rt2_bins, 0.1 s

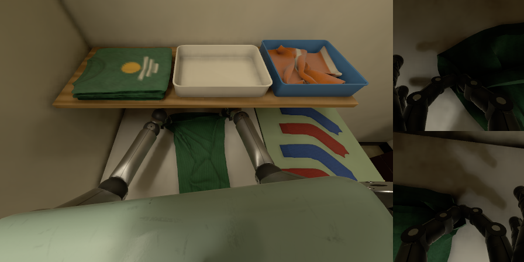R 670 -267 778, 47 -8 -88, 4 -99 12, 0, tips 0 -5 142, 23 78 145, 0 5 149, -23 79 145. L 651 140 778, 47 6 -88, -10 -99 -13, 0, tips 0 7 146, 23 -78 145, 0 -9 148, -23 -78 145. Base. Head -6 59. Camera 123 -8 1511, 51 -6 -86, -11 -99 0

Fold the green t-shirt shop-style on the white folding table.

0 128 128 128 130 128 128 255 128 112 133 128 134 124 128 151 138 128 129 127 128 128 128 128 128 128 255 128 146 133 128 127 127 128 106 136 128 120 122 128 128 128 128 128
